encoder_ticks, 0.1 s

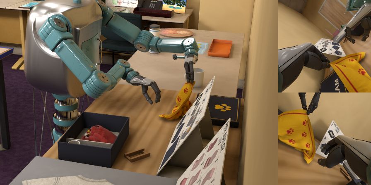R joints 59 18 -92 110 -15 -112 100, 490 -84 87, 46 -19 -87, 80 -32 50, 26, tips 15 27 124, 21 67 125, 4 68 125. L joints 61 16 -36 58 97 -62 -73, 627 40 162, 21 -49 -85, -12 85 -52, 0, tips 14 -39 125, 22 -48 125, 4 -48 126. Torso joints 282. Base. Camera 943 -1842 865, -27 89 -38, 95 30 2
2716,2254,1007,3300,1874,771,3184,26,15,27,124,21,67,125,4,68,125,2746,2228,1636,2713,3156,1342,1216,0,14,-39,125,22,-48,125,4,-48,126,282,0,0,2048

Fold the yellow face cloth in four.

2718,2269,1000,3306,1872,798,3182,26,15,26,124,21,67,125,4,68,125,2746,2228,1636,2713,3156,1343,1216,0,16,-52,121,20,-41,122,4,-45,124,282,0,0,2048
